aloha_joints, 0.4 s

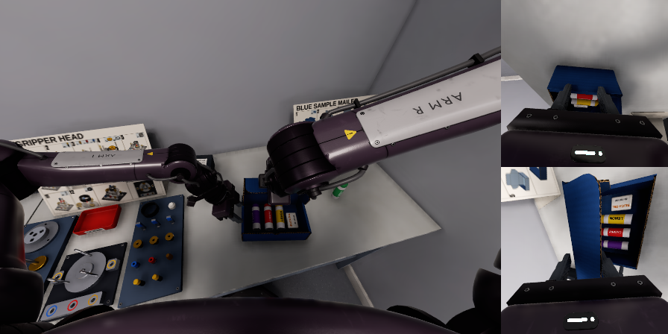R joints 128 23 -112 133 -71 -8 107, 417 -63 219, 51 2 -86, -86 -2 -51, 52. L joints 91 44 -108 118 -50 1 72, 395 40 84, 1 -43 -90, 100 2 0, 50. Torso joints 768. Base. Head 0 49. Camera 131 0 626, 66 0 -75, 0 -100 0
[1.595, 0.775, -1.878, 2.063, -0.876, 0.009, 1.265, 0.45, 2.232, 0.397, -1.951, 2.323, -1.231, -0.138, 1.860, 0.48, 0.768, 0.000, 0.000, 0.000, 0.001, 0.852]

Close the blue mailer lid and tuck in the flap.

[1.587, 0.764, -1.887, 2.052, -0.879, 0.000, 1.265, 0.45, 2.248, 0.413, -1.942, 2.280, -1.237, -0.124, 1.806, 0.00, 0.767, 0.000, 0.000, 0.000, -0.001, 0.850]
